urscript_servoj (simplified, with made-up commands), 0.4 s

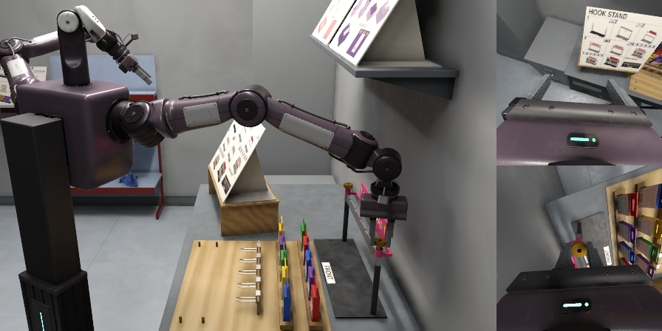R joints -44 113 -43 40 -2 66 -93, 257 -832 230, 0 0 -100, -31 95 0, 29. L joints 144 58 -122 96 -54 32 97, 587 220 511, 48 -50 -72, -72 -69 0, 110. Torso joints 849. Base. Camera -864 -1111 827, 81 48 -33, 51 -86 0
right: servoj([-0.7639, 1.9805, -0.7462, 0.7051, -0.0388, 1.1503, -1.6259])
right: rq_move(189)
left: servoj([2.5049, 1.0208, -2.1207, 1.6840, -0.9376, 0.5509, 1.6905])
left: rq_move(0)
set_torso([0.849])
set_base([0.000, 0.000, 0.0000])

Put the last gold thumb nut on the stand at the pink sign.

right: servoj([-0.7711, 1.9791, -0.7392, 0.7076, -0.0371, 1.1447, -1.6237])
right: rq_move(199)
left: servoj([2.5044, 1.0211, -2.1212, 1.6825, -0.9372, 0.5517, 1.6893])
set_base([0.000, 0.000, 0.0002])
